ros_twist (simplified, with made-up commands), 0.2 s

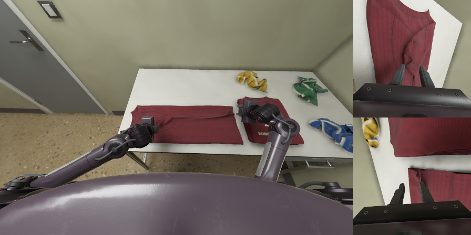R 522 -358 907, 65 -1 -76, -76 1 -65, 36. L 424 128 906, 64 -1 -77, 77 -1 64, 36. Base. Head 0 57. Camera 123 0 1453, 54 0 -84, 0 -100 0

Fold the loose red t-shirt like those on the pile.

right_twist: {linear: {x: -0.004, y: -0.002, z: 0.005}, angular: {x: 0.00, y: 0.00, z: 0.00}}
right_gripper: {position: 0.036}
left_twist: {linear: {x: -0.005, y: 0.000, z: 0.009}, angular: {x: 0.00, y: 0.00, z: 0.00}}
left_gripper: {position: 0.036}
cmd_vel: {linear: {x: 0.000, y: 0.000}, angular: {z: 0.00}}
head: {pan: 0.00, tilt: 0.00}
